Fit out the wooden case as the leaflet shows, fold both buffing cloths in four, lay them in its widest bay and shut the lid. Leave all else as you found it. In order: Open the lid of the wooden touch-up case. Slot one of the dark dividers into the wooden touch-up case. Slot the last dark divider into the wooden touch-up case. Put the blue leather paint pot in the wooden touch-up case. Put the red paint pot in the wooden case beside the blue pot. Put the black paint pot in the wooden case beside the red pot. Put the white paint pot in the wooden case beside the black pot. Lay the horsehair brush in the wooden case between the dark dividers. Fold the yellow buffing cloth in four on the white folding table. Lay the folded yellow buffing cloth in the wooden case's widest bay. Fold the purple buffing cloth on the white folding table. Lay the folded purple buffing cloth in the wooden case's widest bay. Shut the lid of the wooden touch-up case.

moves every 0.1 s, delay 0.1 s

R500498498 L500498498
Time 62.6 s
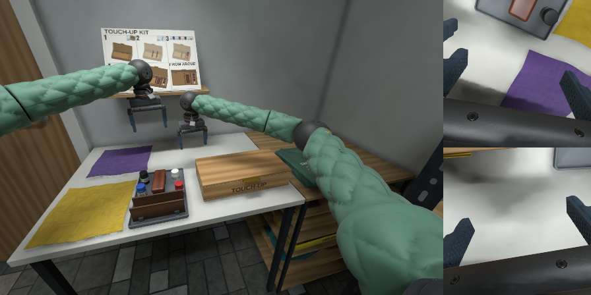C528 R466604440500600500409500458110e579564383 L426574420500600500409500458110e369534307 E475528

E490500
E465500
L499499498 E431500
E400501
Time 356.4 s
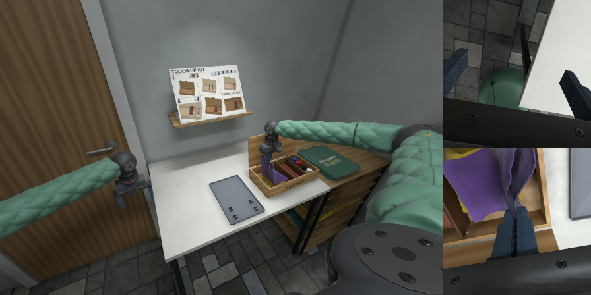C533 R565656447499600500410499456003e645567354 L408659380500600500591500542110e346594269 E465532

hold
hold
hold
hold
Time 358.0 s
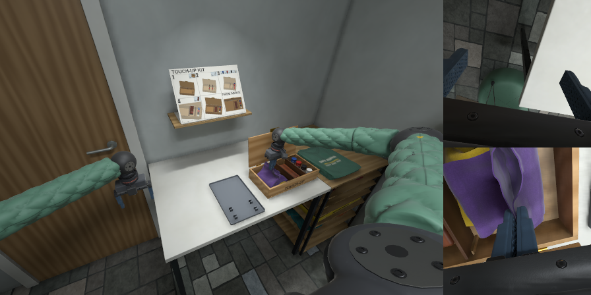C533 R574672452490599495411489456003e644570354 L408659380500600500591500542110e345594269 E465532

R513509504499500503500
R513509505498500503500
R513510505498500504500
R512510505499500504500
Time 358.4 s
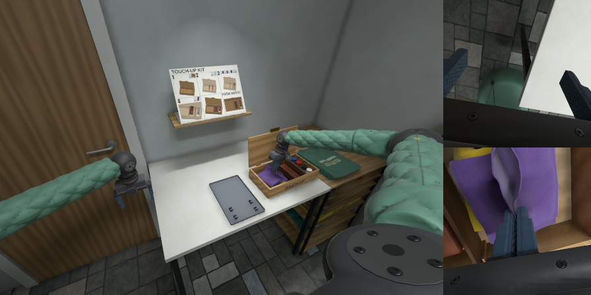C533 R579676455486599493411484456003e643572355 L408659380500600500591500542110e345594269 E465532

R513509505499500503500
R513509505499500503500
R512508504499500503500
R510506503499500502500
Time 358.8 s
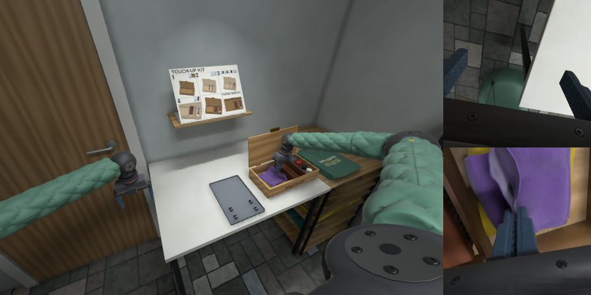C533 R586682458480597490413477457003e642574356 L408659380500600500591500542110e345594269 E465532

R507504502499500502500e488508510
R505503501
R502499501
hold
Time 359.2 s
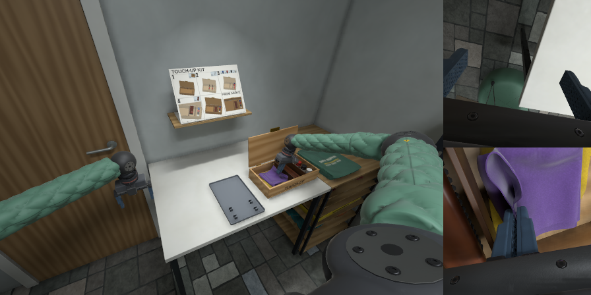C533 R589684459477597489413475457003e641575357 L408659380500600500591500542110e345593269 E465532

hold
hold
hold
R500498498500501501514
hold
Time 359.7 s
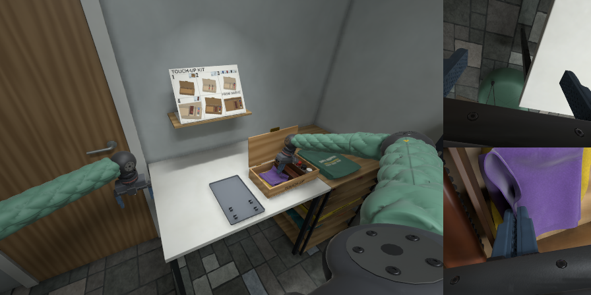C533 R589684459477597489413474458003e641575357 L408659380500600500591500542110e345593269 E465532

R502497499
R504493501
R506485502500500498500
R507478502501500496500
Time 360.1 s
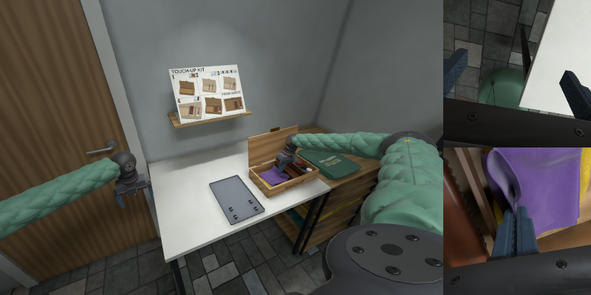C533 R590683460477597489413474458013e641574356 L408659380500600500591500542110e345593269 E465532

R506477498503500495500
R505478493503500495504
R505475486503500493500
R505473480504500492506
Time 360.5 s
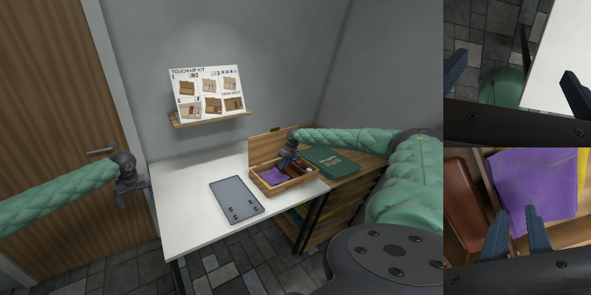C533 R593673457486599493411484457021e646569352 L408659380500600500591500542110e345593269 E465532

R505474475504500493500
R505476472503500494504
R504478473502500494500
R503482477502500495500
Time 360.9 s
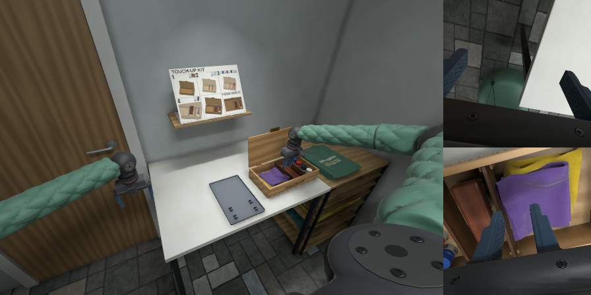C533 R595663447496600498410496456031e654561343 L408659380500600500591500542110e345594269 E465532

R501487482501500497500
R501490488501500498500
R501494493
R501497496500500500503
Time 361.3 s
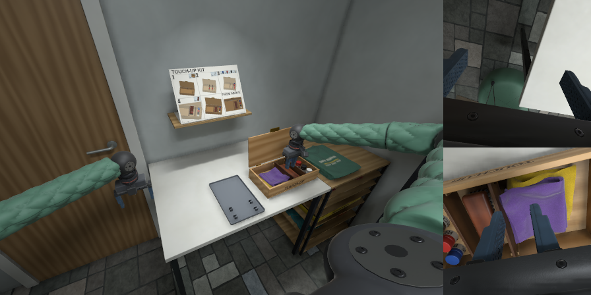C533 R596659442500600500410500456031e657558339 L408659380500600500591500542110e345594270 E465532

R499498498
R499498499
hold
hold
R499489504500500500507
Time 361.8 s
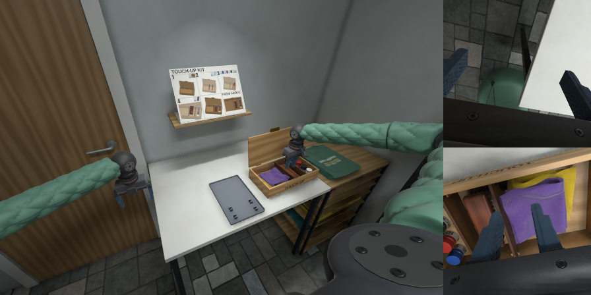C533 R595659442500600500410500456034e657558339 L408659380500600500591500542110e345594269 E465532

R499480511500500500521
R499470518
R499464522500500499514
R498461524
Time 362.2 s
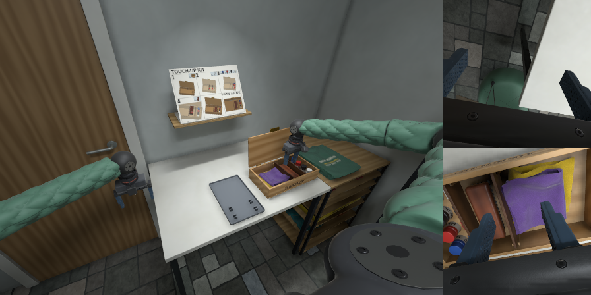C533 R595652447499600500410499456055e656559341 L408659380500600500591500542110e345594269 E465532

R498461524500500500514
R498462524
R497463525501500500505
R494468528
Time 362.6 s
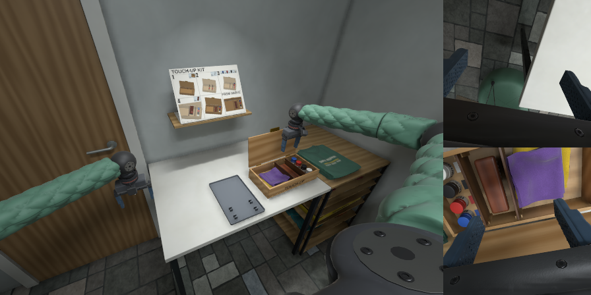C533 R594634459500600499410499456088e651561347 L408659380500600500591500542110e345593269 E465532

R491473532e471512532
R487480535e464511538
R484483538e459514539
R484487538e456515539
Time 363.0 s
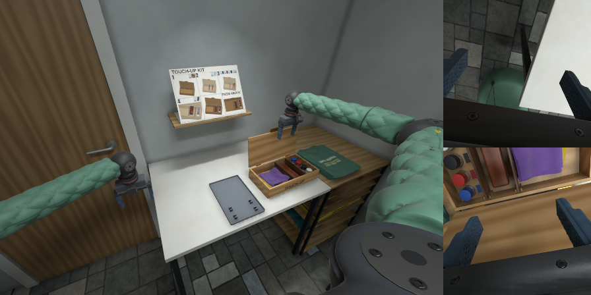C533 R590624474499600500410499456088e640565359 L408659380500600500591500542110e345594269 E465532

R485490536e454513538
R486496532e456509534
R488504525e459510530
R493509514e470510521
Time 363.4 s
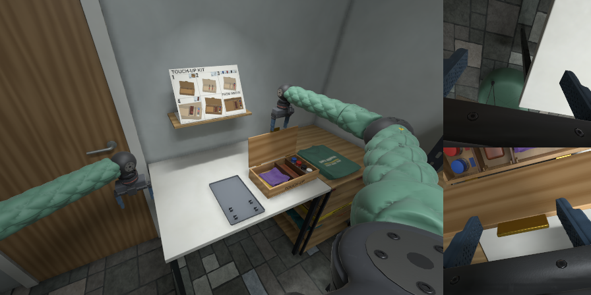C533 R584623489499600499410499456088e626568369 L409659380500600500591500542110e346593269 E465532

R497511504
R500507499
R500501498
hold
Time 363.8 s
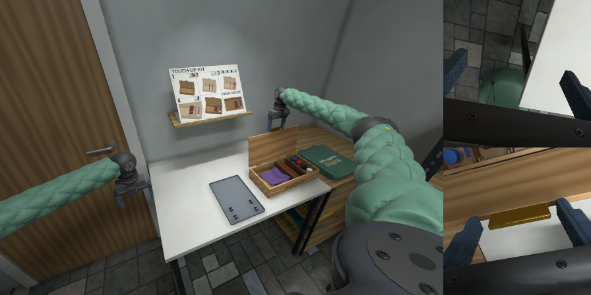C533 R582626492500600500410500456088e624569370 L409659379500600500591500542110e346593269 E465532

hold
R499498498500500500496
hold
hold
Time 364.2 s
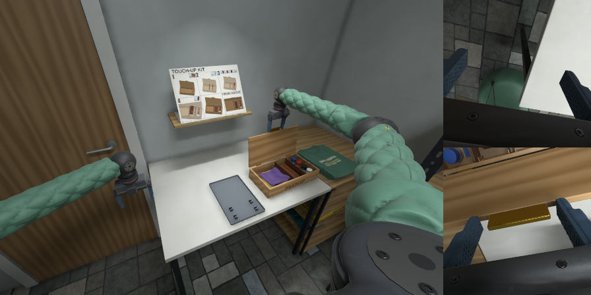C533 R582627492500600500410500456088e624569371 L408659380500600500591500542110e345593269 E465532

R500497498500500500496
hold
R499498498500500500496
hold
